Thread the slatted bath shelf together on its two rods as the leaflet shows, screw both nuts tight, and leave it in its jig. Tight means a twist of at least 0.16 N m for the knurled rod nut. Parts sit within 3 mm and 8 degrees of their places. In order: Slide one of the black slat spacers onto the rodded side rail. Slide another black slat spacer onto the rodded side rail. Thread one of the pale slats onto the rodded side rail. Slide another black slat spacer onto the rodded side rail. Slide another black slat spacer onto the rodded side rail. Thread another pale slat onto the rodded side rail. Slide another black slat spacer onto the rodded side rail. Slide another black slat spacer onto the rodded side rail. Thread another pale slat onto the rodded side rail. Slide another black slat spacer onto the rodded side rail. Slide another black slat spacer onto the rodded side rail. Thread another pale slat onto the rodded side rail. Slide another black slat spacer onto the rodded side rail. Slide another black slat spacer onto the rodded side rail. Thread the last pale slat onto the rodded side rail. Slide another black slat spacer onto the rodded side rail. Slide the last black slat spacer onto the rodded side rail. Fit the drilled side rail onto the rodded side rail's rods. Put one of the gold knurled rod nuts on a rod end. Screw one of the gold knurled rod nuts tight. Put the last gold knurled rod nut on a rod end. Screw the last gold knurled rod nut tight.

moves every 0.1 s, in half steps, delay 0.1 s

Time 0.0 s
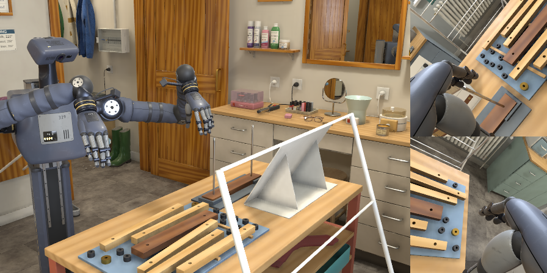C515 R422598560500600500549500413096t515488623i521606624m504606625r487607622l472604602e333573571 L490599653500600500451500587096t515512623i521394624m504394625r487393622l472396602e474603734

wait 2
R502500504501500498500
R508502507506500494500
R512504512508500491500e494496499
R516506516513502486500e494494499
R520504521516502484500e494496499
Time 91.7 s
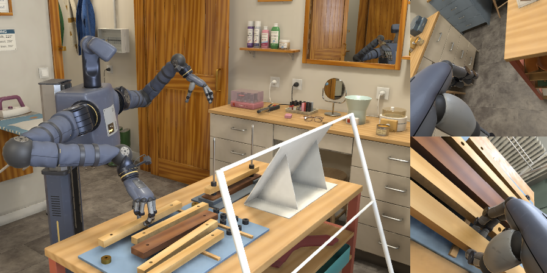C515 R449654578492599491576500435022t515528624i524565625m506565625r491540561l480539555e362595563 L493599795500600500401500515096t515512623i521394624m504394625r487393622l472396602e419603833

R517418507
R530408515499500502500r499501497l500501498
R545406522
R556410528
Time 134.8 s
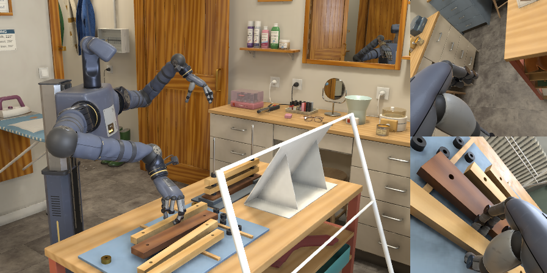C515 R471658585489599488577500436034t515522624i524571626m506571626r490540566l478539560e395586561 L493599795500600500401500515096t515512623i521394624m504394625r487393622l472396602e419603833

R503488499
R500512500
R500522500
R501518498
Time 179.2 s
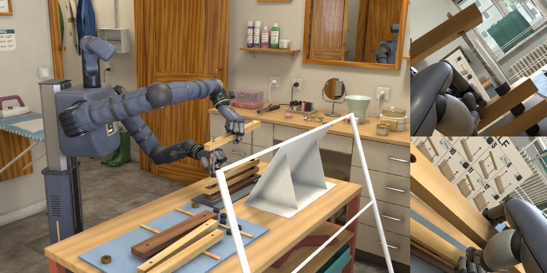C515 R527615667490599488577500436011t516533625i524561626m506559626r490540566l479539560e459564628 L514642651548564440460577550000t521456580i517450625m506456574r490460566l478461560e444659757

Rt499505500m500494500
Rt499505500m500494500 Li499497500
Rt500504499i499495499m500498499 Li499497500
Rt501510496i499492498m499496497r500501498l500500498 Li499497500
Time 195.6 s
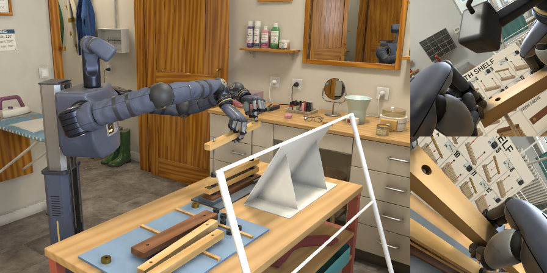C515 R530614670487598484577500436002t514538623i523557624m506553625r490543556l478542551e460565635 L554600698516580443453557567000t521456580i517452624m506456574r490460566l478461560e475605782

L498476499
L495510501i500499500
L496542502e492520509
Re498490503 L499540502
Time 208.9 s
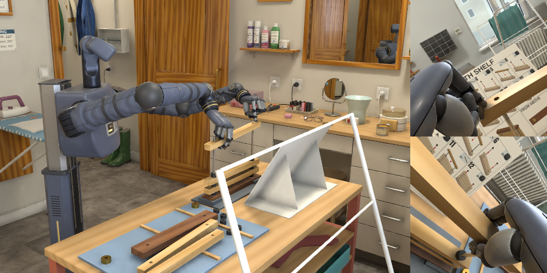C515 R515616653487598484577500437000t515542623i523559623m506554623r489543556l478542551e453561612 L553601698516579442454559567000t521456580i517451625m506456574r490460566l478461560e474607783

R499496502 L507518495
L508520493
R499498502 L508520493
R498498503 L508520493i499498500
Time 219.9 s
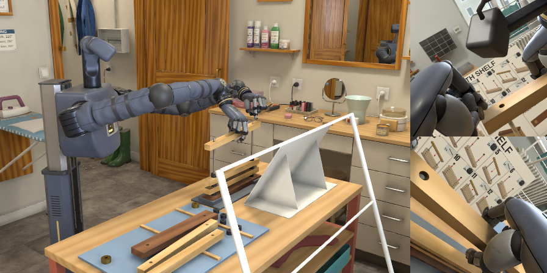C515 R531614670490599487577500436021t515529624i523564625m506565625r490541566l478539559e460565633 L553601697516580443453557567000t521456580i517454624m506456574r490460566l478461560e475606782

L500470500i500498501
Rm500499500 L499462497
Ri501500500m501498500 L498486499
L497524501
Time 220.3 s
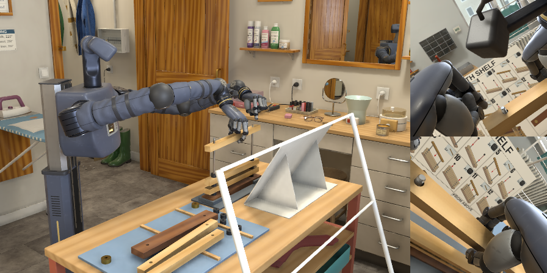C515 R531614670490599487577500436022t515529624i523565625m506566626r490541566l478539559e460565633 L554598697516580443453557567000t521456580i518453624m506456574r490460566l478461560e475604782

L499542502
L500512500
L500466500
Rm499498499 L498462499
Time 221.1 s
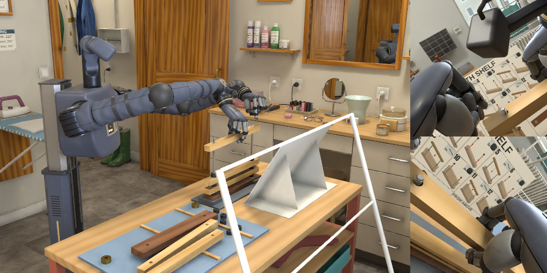C515 R531614671490599487577500436021t515528624i523565625m506565626r490541566l478539559e460565633 L554601697515580443453557568000t521456580i518453624m506456574r490460566l478461560e475607782

L497466501e502478504
L498462499
Rm500498499 L498488499
L500526500
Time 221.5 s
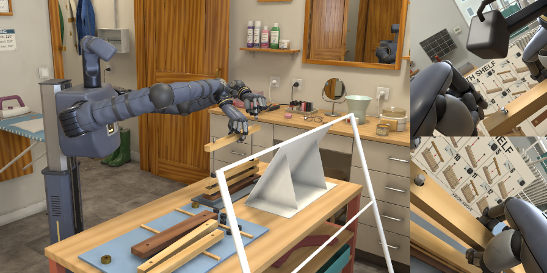C515 R531614670490599487577500436021t515528624i523565625m506565625r490541566l478539559e460565633 L554598697516580443453557567000t521456580i518453624m506456574r490460566l478461560e475604782

L500544500
L499518502
L497480501
L497472501
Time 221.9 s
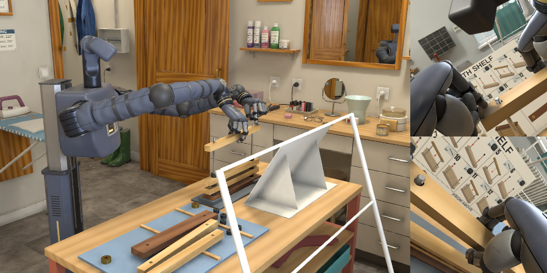C515 R531614671490599487577500436021t515528624i523565625m506565625r490541566l478539559e460565633 L554601698516580442453557567000t521456580i518453624m506456574r490460566l478461560e475606782

hold
hold
hold
R498500499t500504499i500499500
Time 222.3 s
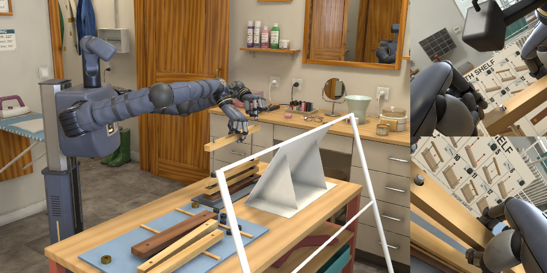C515 R531614671490599487577500436021t515528624i523565625m506565625r490541566l478539559e460565633 L554600698516580443453557567000t521456580i518453624m506456574r490460566l478461560e475605782

R499500497t501510498i500496499m500496499r500500497l501500498
R497502494504500498500t501509498
R494502490507500495500r500500497l501501497e493492473
R490500485509500492500i499497499m500496498r500500497l501501497
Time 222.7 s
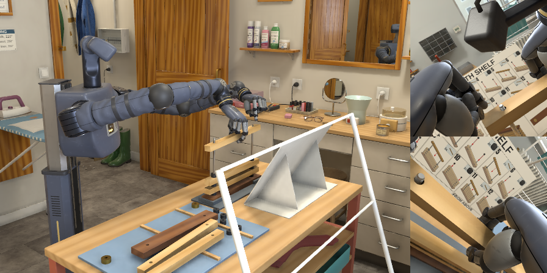C515 R530615670491599489577500436014t516533623i524563625m506562625r490541564l479539558e460565631 L554600698516580442453557567000t521456580i518453624m506456574r490460566l478461560e475605782

R488500484509500492500t499505499i499496500r500500497
R490498485509500492500i499496499m500497499r500500497l500500498
R490498489508500493500m500499500r500500497l500500498
Ri500498499l500500498
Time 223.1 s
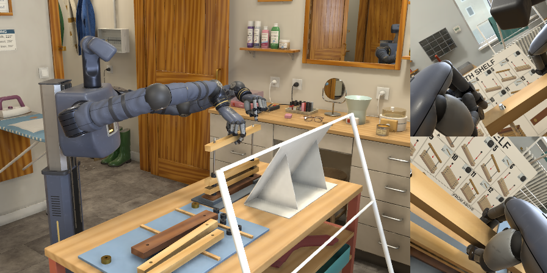C515 R529615668497600496577500437010t516534623i523561625m506559623r490541560l479540555e458564623 L554600698516580443453557567000t521456580i518453624m506456574r490460566l478461560e475605782

R498498499t499502499i500499500m500500501r500501497l500501498
R501498498t498501500i501500501m500501501r499501499
Rt498500500i500501501l500501500
Rt498500500m500502500r500500502l500500502
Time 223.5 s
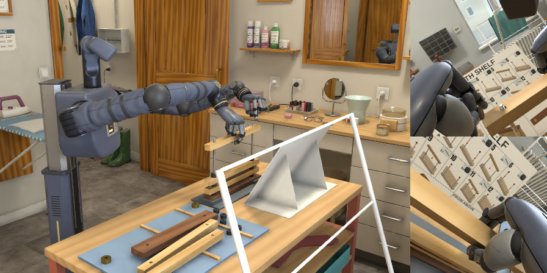C515 R529615667498600497577500437012t515533624i524562625m506560624r490541558l479541552e458564622 L554600698516580443453557567000t521456580i518453624m506456574r490460566l478461560e475605782

Rt499500500m500502501r500500503l500499503
Rr500500503
R497500501t501500500r500500503l501499503
R497502501
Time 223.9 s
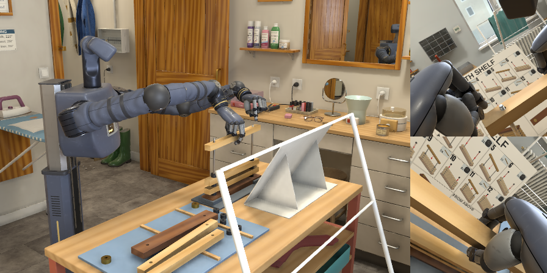C515 R529615667498600497577500436015t514531624i523562625m506562625r490541561l478540555e458564622 L554600698516580443453557567000t521456580i518453624m506456574r490460566l478461560e475605782

R496502502r500499502
R496502502l500500501
Rt499500500r500499501l500500501
Rr500500501
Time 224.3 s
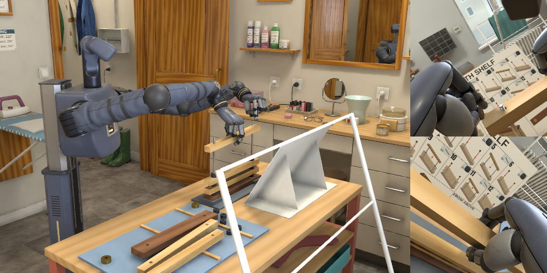C515 R528616668498600497577500436016t515531624i523563626m506562625r490540564l479540557e458564622 L554600698516580443453557567000t521456580i518453624m506456574r490460566l478461560e475605782

Ri501500500
Rl500500501
Rt501500500
hold
Rt500499500i499500500m500502500r500500502l500500501
R499500502t500499500
Ri499499499m500501500
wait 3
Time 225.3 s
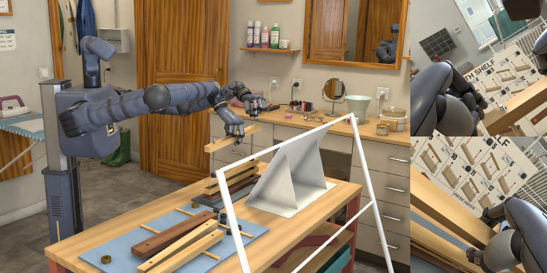C515 R528616668498600497577500437018t515530624i523564625m506563625r490540566l478539560e458564622 L554600698516580443453557567000t521456580i518453624m506456574r490460566l478461560e475605782

R497498498496500502500
R495498497494500506500
R495498497493500505500
R497498498493500505500i500499500
hold
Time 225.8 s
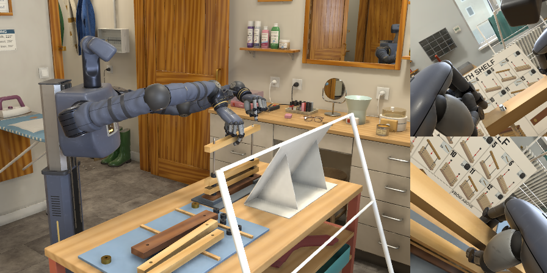C515 R527616667495600493577500437018t515530624i523564625m506563625r490540566l478539560e458564624 L554600698516580443453557567000t521456580i518453624m506456574r490460566l478461560e475605782

Ri501498500
hold
hold
R501498503 L500512500
R503498506 L500524500
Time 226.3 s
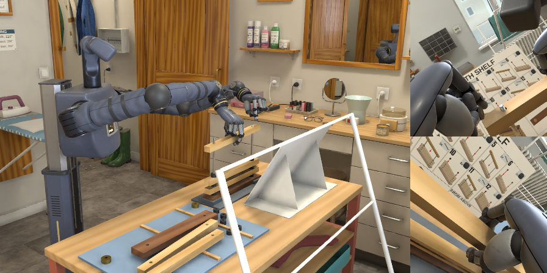C515 R527616667493599492577500436018t515530624i525563625m506563625r490540566l478539560e458564625 L554600698516580443453557567000t521456580i518453624m506456574r490460566l478461560e475605782

R507500508i499499500 L500528500
R507500511 L500524500
R507500511 L497520501
R506500510 L497514501
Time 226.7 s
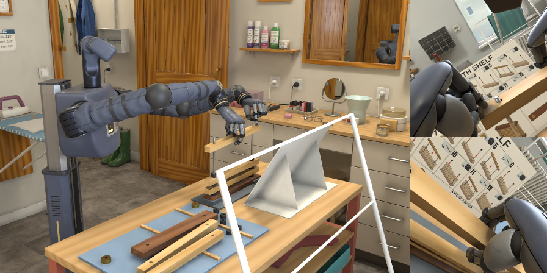C515 R529616669493599492577500436018t515530624i524564626m506563625r490540566l478539560e459565627 L554606697516580443453557567000t521456580i518453624m506456574r490460566l478461560e474609782

hold
R501498503 L500502500
Li499499500
Rt500501500i499498499
hold
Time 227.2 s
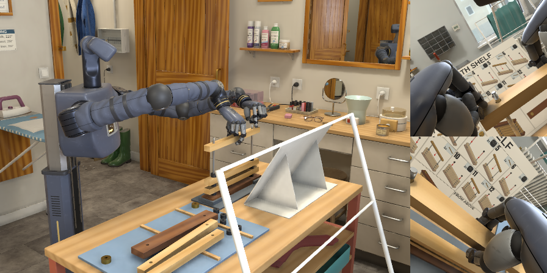C515 R529616669493599492577500436019t515530624i524564626m506564626r490540566l478539560e459565628 L554607697516580443453557567000t521456580i517453624m506456574r490460566l478461560e474609782

Li499498501
Rt500503499m500498499
R500502500t501507498i500497499m500496498r500500499l501500499 L498504499
R500508500t501511497i500495499m500494498r500500497l501500497 L498510499
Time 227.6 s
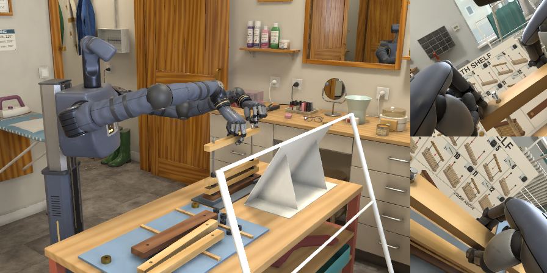C515 R529616670493599492577500437018t515530624i523564625m507564625r490540566l478539559e459565628 L554607698516580443453557567000t521456580i517452625m506456574r490460566l478461560e474609782

R498512499t501513497i500493498m499493498 L500514500
R498514499t501512497i499492498r500500497 L499514502
R501512498t501508498i499492498r500500497l500500498 L499512502i500501500
R500510500t500506499i499495499m500499500l500500498 L500510500
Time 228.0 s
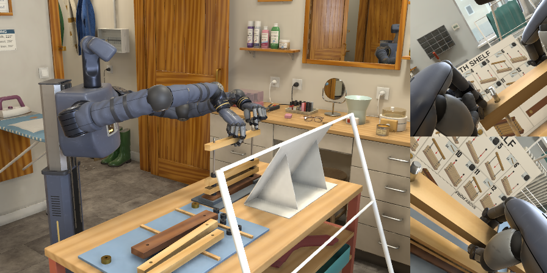C515 R529619669493599492577500437009t515536623i523562625m506558624r490540563l479540557e460567628 L554610698516580443453557567000t521456580i517451625m506456574r490460566l478461560e473611782

Rt500504499i500497499m500501500r500500497l501501498 L500506500
Rt500502500i500498500m501502501r500500497l501501498
Rt500500499i500498500m500503501l500501498
Rr500501499
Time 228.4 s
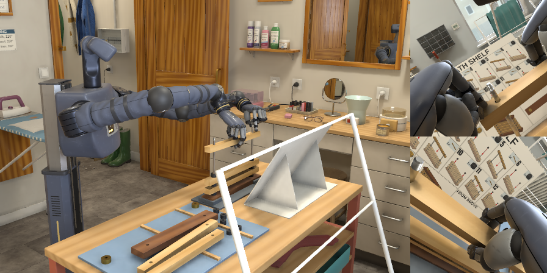C515 R529620669493599492577500436011t515535624i524562625m506559624r490540560l479540554e460567628 L554611698516580443453557567000t521456580i517453624m506456574r490460566l478461560e473611782

Rt500501500i500498500m500500499
R498502499i500499500m500499500l500500501 L498502499
R498506499t500500501i500501500r500499501 L498504499
R498508499t500499500i500502499m500502500l501500501 L500508500
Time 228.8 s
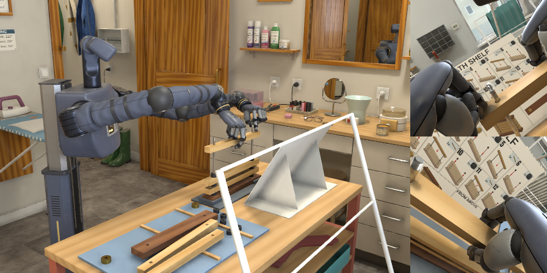C515 R529620669493599492577500436013t515534624i524563626m506560625r490541559l479541554e460567628 L554611697516580443453557567000t521456580i517453624m506456574r490460566l478461560e473612782

R498510499 L500508500
R498508499i500501500 L500508500
R500508500
L498502499
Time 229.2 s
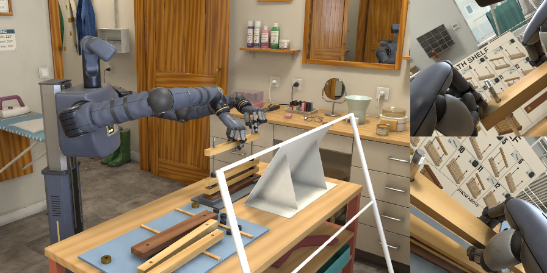C515 R529622669493599492577500436016t515532624i524565625m506562625r490540560l479541554e460568627 L554613698516580443453557567000t521456580i517453624m506456574r490460566l478461560e473613782

hold
Rm500499500
L499500502
hold
R497504501 L500504500
R497508501 L500510500e498500503
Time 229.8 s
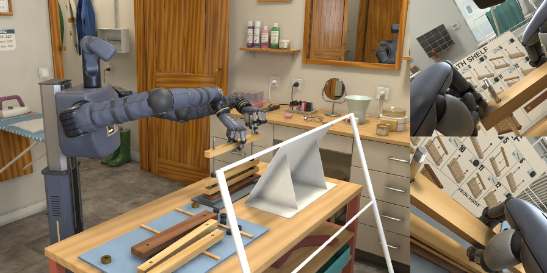C515 R529623669493599492577500437016t515532624i524565626m506562625r490540560l479541554e460569627 L554613698516580443453557567000t521456580i517453624m506456574r490460566l478461560e473613782

R500514500 L500514500
R500514500e501500503 L500514500
R499514502 L500514500
R499508502 L497510501
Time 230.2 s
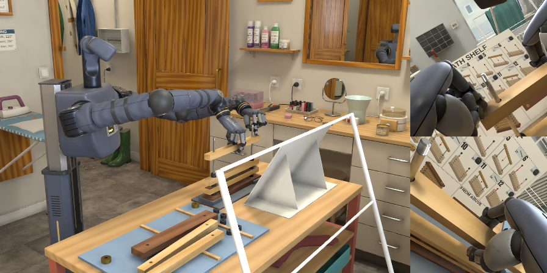C515 R529626669493599492577500437016t515532624i524565626m506562625r490540560l479541554e460569628 L554616697516580443453557567000t521456580i517453624m506456574r490460566l478461560e473614783

R498506499m500498499 L497506501
hold
hold
L500498500
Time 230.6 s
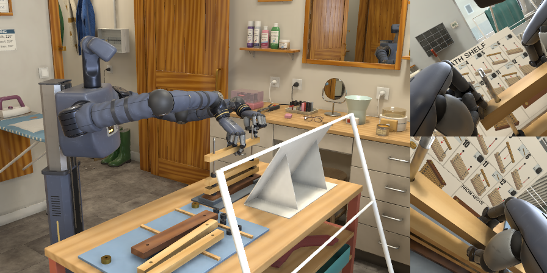C515 R529627669493599492577500437016t515532624i524565626m506562624r490540560l479541554e461570627 L554618698516580443453557567000t521456580i517453624m506456574r490460566l478461560e472614783

hold
R500502500 L500504500
R500508500 L498510499
R499514502 L498514499
R499516502 L500514500
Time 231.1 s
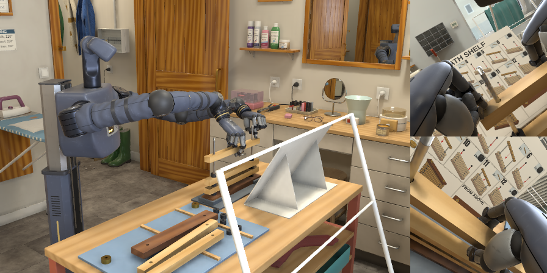C515 R529629669493599492577500436016t515532624i524565626m506562624r490540560l479541554e461571627 L554619698516580443453557567000t521456580i517453624m506456574r490460566l478461560e472615783

R499514502 L500514500
R500510500 L498512499
R498506499 L498506499
hold
